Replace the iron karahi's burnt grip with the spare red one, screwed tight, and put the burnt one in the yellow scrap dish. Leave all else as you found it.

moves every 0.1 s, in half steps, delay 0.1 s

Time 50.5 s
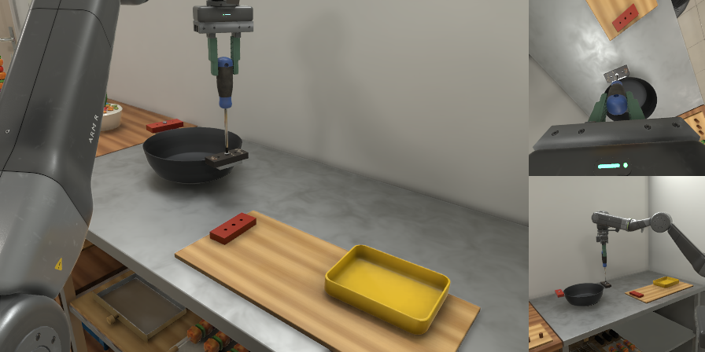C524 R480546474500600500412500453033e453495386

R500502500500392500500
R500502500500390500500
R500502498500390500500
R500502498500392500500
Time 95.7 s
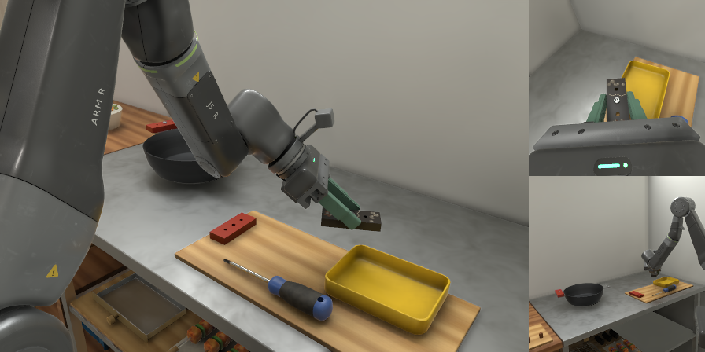C524 R540589398574566487482501402037e469478359

R542526431498524498500
R529522446500518498500
R516512467500510498500
R505504485500504500500
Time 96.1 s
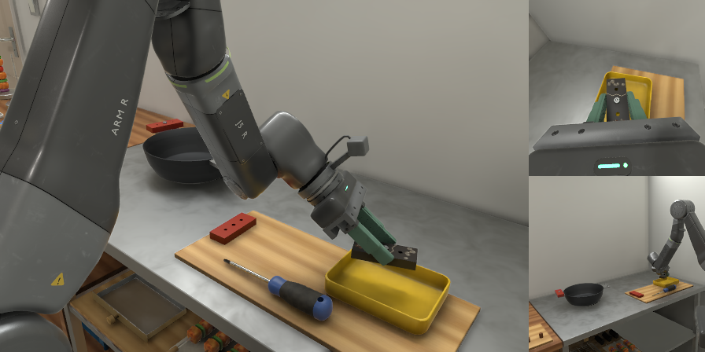C524 R549595384572565474465500406037e477481360

R501500496500502500500
hold
hold
hold
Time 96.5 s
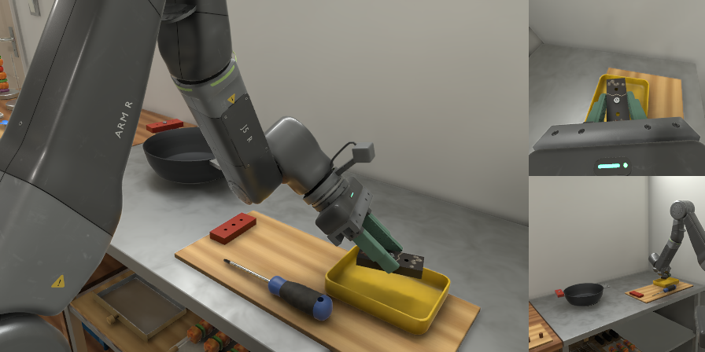C524 R550595382571564472463500407037e478481360

hold
R498498498
R496498499
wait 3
R502514498
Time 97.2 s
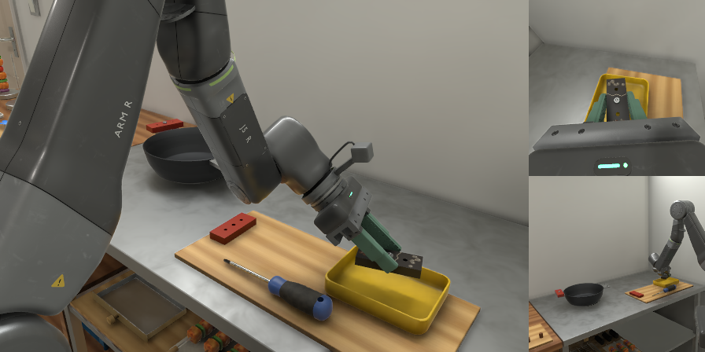C524 R550595382571564472463500407037e478481360

R502530498
R502540498
R500540498
R500532498
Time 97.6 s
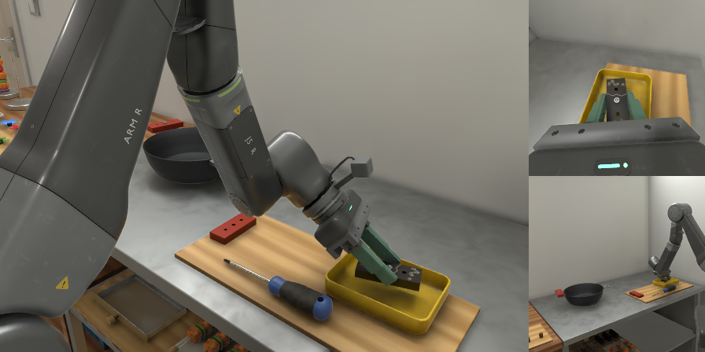C524 R550602382571564472463500407037e481484363

R498524498
R498516498
R498512498
hold
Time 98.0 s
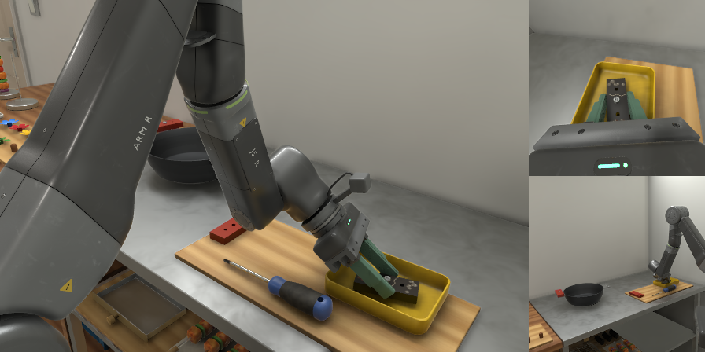C524 R550607382571564472463500407037e484488366

hold
R500500498500500500512
hold
hold
hold
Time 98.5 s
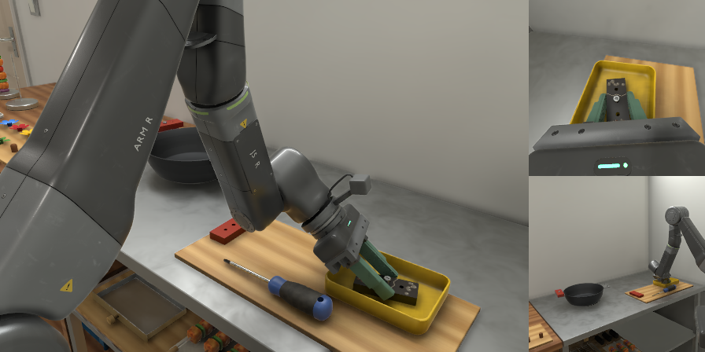C524 R550608382571565472463500407037e484488367

R500498498
hold
hold
hold
R498478498
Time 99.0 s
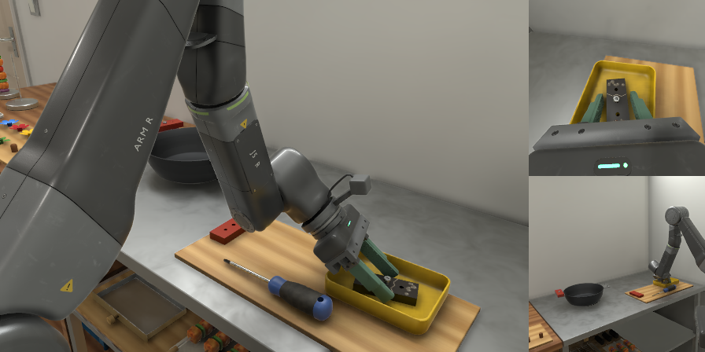C524 R550608382571565472463500407049e484488367

R494458501500498500500
R482448511500490500500
R466450525502480500500
R442460541502466502500
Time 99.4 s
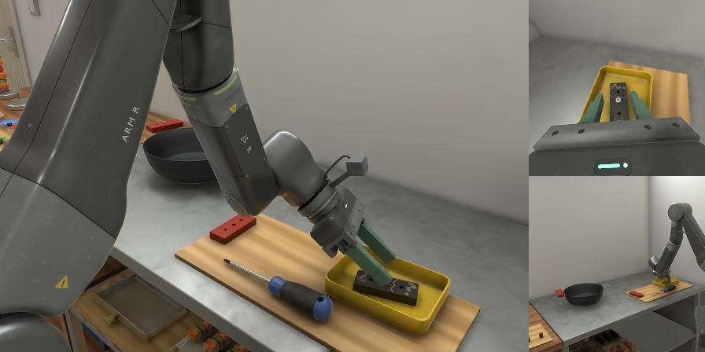C524 R549601383572565474466500406049e480484363

R423474555500452502506
R410486565501442504500
R403494569501438506500
R399498569499438506500
